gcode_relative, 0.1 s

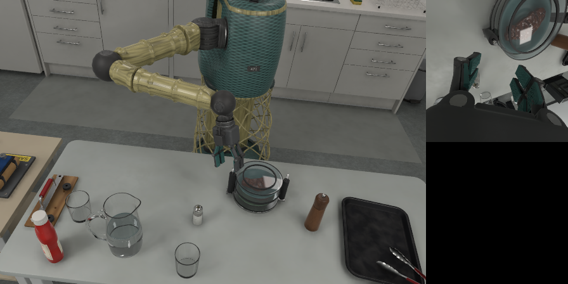R 734 -214 192, 30 13 -95, 66 69 30, 72. Base. Camera 1621 -478 1071, -74 17 -65, 16 99 7

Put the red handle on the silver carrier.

G91 G1 X5.5 Y-11.2 Z2.8 A0.9 B-2.3 C-7.8 S71.6
